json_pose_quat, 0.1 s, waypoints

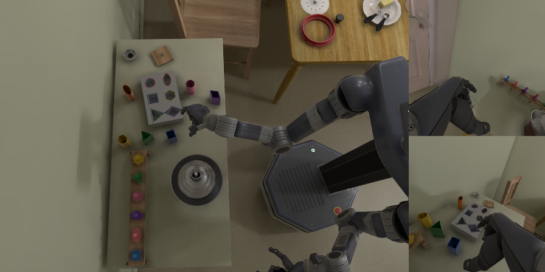R 609 -358 185, 45 4 -89, 5 -100 -1, 54, tips 14 -1 124, 15 94 125, 6 43 74, -10 40 66, -21 39 59. L 498 213 205, 53 -63 -57, -77 -64 0, 51, tips 15 -2 125, 15 -92 125, 6 -43 74, -10 -40 66, -21 -39 60. Base. Camera 675 33 1499, -8 -24 -97, -95 31 1
{"right": {"position": [0.609, -0.358, 0.185], "rotation": [0.013, -0.973, -0.025, -0.231], "gripper": 0.054, "thumb": [0.014, -0.001, 0.124], "index": [0.015, 0.094, 0.125], "middle": [0.006, 0.043, 0.074], "ring": [-0.010, 0.040, 0.066], "little": [-0.021, 0.039, 0.059]}, "left": {"position": [0.498, 0.213, 0.205], "rotation": [0.194, 0.804, -0.376, 0.418], "gripper": 0.051, "thumb": [0.015, -0.002, 0.125], "index": [0.015, -0.092, 0.125], "middle": [0.006, -0.043, 0.074], "ring": [-0.010, -0.040, 0.066], "little": [-0.021, -0.039, 0.060]}, "base": [0.000, 0.000, 0.000]}

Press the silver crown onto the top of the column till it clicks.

{"right": {"position": [0.615, -0.390, 0.172], "rotation": [0.001, -0.977, -0.010, -0.214], "gripper": 0.055, "thumb": [0.015, -0.001, 0.124], "index": [0.015, 0.095, 0.125], "middle": [0.006, 0.044, 0.073]}, "left": {"position": [0.499, 0.213, 0.205], "thumb": [0.014, -0.002, 0.125], "index": [0.014, -0.092, 0.125], "ring": [-0.010, -0.040, 0.067], "little": [-0.021, -0.039, 0.059]}}
